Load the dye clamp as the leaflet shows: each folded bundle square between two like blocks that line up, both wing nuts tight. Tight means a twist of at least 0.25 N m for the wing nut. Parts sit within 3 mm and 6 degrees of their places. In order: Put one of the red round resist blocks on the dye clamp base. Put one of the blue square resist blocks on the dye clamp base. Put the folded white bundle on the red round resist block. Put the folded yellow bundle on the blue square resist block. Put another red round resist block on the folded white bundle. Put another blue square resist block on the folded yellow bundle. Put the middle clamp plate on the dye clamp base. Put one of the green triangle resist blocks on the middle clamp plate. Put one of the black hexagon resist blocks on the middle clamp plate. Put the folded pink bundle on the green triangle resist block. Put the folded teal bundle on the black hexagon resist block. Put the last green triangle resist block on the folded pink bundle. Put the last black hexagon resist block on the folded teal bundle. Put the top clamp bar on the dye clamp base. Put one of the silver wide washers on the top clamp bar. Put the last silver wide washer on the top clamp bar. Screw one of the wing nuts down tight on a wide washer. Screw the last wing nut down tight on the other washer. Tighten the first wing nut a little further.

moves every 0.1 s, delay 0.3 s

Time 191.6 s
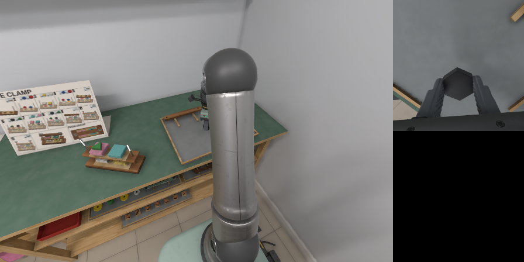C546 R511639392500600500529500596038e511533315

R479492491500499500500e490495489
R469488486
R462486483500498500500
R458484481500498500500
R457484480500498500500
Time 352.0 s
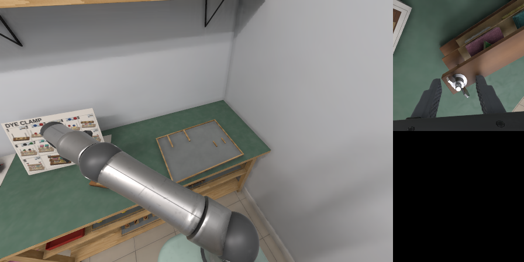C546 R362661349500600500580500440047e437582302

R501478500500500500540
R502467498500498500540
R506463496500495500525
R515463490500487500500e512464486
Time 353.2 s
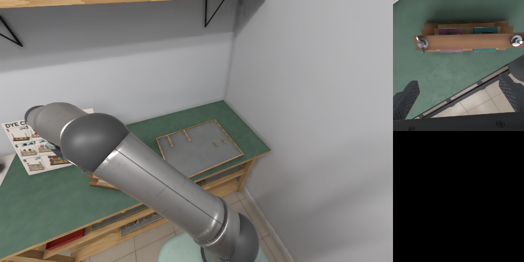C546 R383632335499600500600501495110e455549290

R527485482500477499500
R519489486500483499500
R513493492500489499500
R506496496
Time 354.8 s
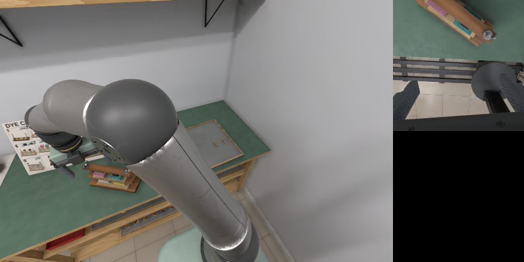C546 R402621321500600500586500551110e478530282

hold
hold
hold
hold
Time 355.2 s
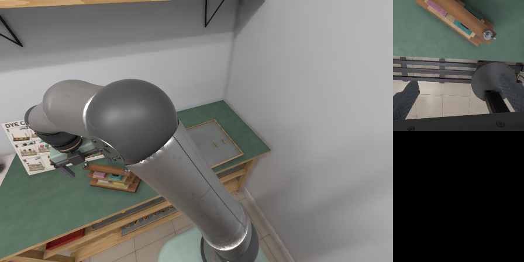C546 R402621321500600500586500551110e478530282

done
